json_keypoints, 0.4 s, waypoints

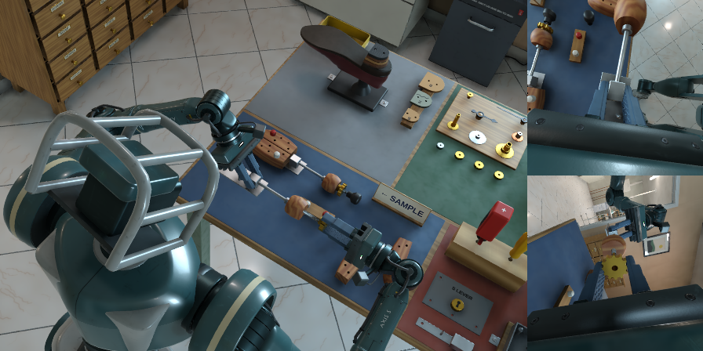R 407 -225 179, 5 100 0, 1 0 100, 33. L 413 -24 178, -3 -57 -82, -100 5 0, 22. Base. Camera -263 -386 1308, 51 25 -82, 54 -84 8
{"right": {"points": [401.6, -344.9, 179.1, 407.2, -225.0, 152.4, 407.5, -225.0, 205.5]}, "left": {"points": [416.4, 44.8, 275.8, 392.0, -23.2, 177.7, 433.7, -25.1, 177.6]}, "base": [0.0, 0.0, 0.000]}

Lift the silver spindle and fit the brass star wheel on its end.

{"right": {"points": [401.8, -340.7, 176.2, 407.5, -220.8, 166.5, 407.6, -220.9, 186.5]}, "left": {"points": [415.4, 42.4, 276.0, 401.4, -25.8, 177.8, 421.8, -26.8, 177.7]}, "base": [0.0, 0.2, 0.000]}
